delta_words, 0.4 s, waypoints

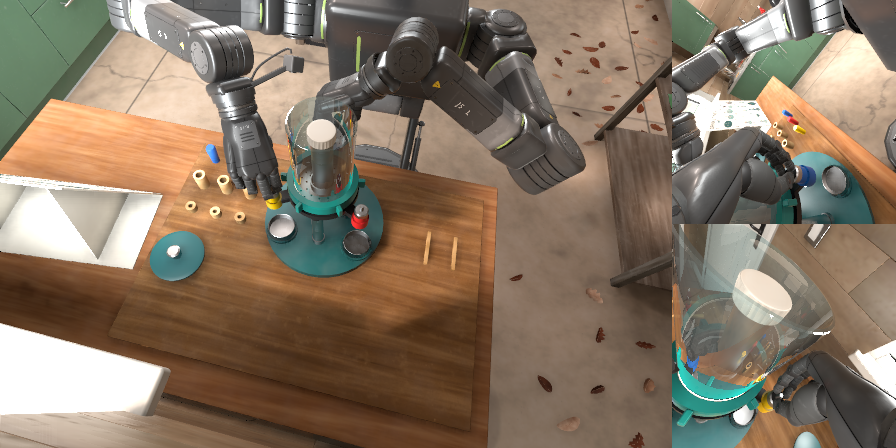R -113 549 355, 0 100 -1, 32 -1 -95, 4, tips 15 37 125, 24 56 126, 6 57 125, -10 40 66, -21 39 60. L 8 548 476, -8 98 -19, 94 1 -34, 0, tips 15 -40 123, 23 -54 124, 6 -53 123, -10 -40 64, -21 -39 58. Base. Camera 755, 1 89 45, 100 -1 0

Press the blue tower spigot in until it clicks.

R right 1 down 16 away 1 tipaway 1i500500500m500500500r500500500l500500500 L right 2 down 17 near 1 tipaway 0t503479491i498511495m500508497r500500496l501499496
